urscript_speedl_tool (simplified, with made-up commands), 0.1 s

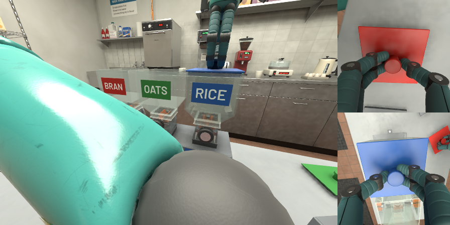R 111 0 307, -2 100 -5, -38 -5 -92, 12, tips 0 -15 145, 12 13 146, -12 16 146. L 19 310 35, 0 100 0, -13 0 99, 18, tips 0 19 145, 12 -16 147, -12 -17 147. Base. Head 0 23. Camera 341, 0 39 92, 100 0 0

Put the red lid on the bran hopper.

right: speedl(in_tool([0.000, 0.000, 0.000, 0.00, 0.00, 0.00]), a=5)
right: rq_move(255)
right: set_thumb([0.000, -0.016, 0.006])
right: set_index([0.000, 0.012, 0.005])
right: set_middle([0.000, 0.011, 0.003])
left: speedl(in_tool([0.000, -0.003, -0.005, 0.00, 0.00, 0.00]), a=5)
left: rq_move(223)
left: set_thumb([0.000, 0.021, 0.000])
left: set_index([0.000, 0.014, 0.000])
left: set_middle([0.000, -0.024, 0.002])
set_base([0.000, 0.000, 0.00])
set_head([0.00, 0.00])
